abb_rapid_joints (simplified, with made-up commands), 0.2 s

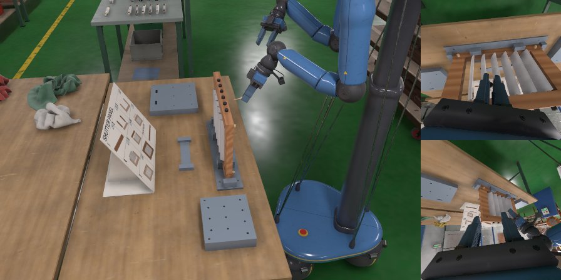R joints 21 -7 127 51 -111 -67, 403 -163 341, 25 69 -68, -94 34 0, 45. L joints -26 -16 122 -26 -88 32, 405 163 231, 45 26 -85, -19 96 20, 11. Torso joints 845. Base. Camera 121 1463 982, 26 -77 -59, -95 -31 -2
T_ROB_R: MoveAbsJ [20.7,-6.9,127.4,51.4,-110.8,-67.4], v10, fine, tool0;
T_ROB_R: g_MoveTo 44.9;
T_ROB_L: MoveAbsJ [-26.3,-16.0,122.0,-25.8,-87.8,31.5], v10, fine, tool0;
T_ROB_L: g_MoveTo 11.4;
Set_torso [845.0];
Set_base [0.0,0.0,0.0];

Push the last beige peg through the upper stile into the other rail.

T_ROB_R: MoveAbsJ [20.7,-6.8,127.3,51.5,-110.8,-67.4], v10, fine, tool0;
T_ROB_L: MoveAbsJ [-32.6,-12.2,118.5,-29.9,-87.0,42.2], v300, fine, tool0;
T_ROB_L: g_MoveTo 0.1;
Set_base [0.1,0.0,0.0];
